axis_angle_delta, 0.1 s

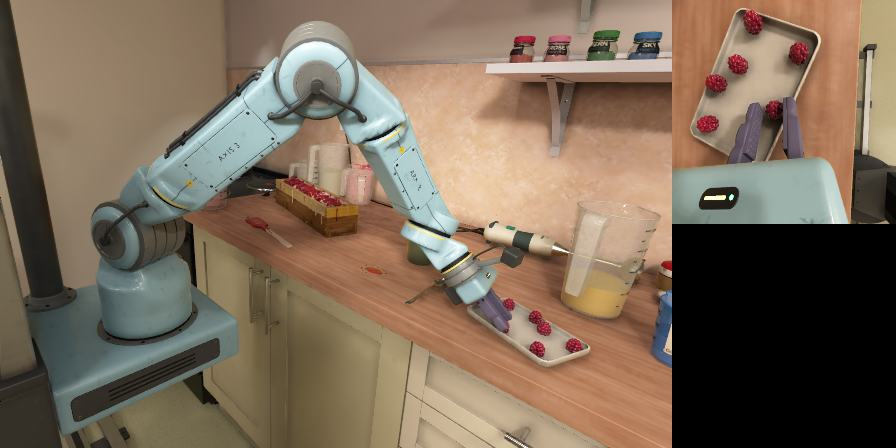R 447 -483 936, 15 -71 -68, -98 -20 0, 25. Base. Camera -147 -660 1269, 69 66 -31, 70 -71 5

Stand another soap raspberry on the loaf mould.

position: 0.0 0.0 0.0; rotation: 0.74 0.34 -0.58 0.1; gripper: 1.7
base: 0.0 0.0 0.0
